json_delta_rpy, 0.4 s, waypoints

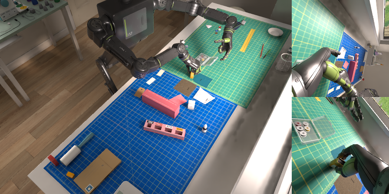R 389 220 46, 0 0 -100, 76 65 -1, 19, tips 15 28 125, 24 62 126, 6 63 125, -10 40 66, -21 39 60. L 461 358 194, 0 -100 0, -65 0 76, 96, tips 15 12 123, 23 -106 124, 6 -106 125, -10 -40 67, -21 -39 60. Base. Camera 1050 -655 1102, -51 37 -77, 63 77 -5

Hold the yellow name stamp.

{"right": {"position": {"x": 0.8, "y": -1.3, "z": 26.7}, "rotation": {"roll": 0.9, "pitch": 0.6, "yaw": -1.0}, "grip": 0.01, "thumb": {"thumb_x": 1.1, "thumb_y": 18.7, "thumb_z": -5.1}, "index": {"index_x": -1.3, "index_y": -9.6, "index_z": -2.8}, "middle": {"middle_x": 0.0, "middle_y": -6.5, "middle_z": -2.5}, "ring": {"ring_x": 0.0, "ring_y": 0.0, "ring_z": -2.5}, "little": {"little_x": 0.0, "little_y": 0.0, "little_z": -2.0}}, "left": {"position": {"x": -0.6, "y": -6.6, "z": -0.2}, "grip": 0.76, "thumb": {"thumb_x": 0.1, "thumb_y": -16.5, "thumb_z": 1.3}, "index": {"index_x": 0.9, "index_y": 17.7, "index_z": 1.4}, "middle": {"middle_x": 0.0, "middle_y": 15.7, "middle_z": 0.0}, "ring": {"ring_x": 0.0, "ring_y": -0.3, "ring_z": 0.0}, "little": {"little_x": 0.2, "little_y": 0.0, "little_z": 0.0}}}
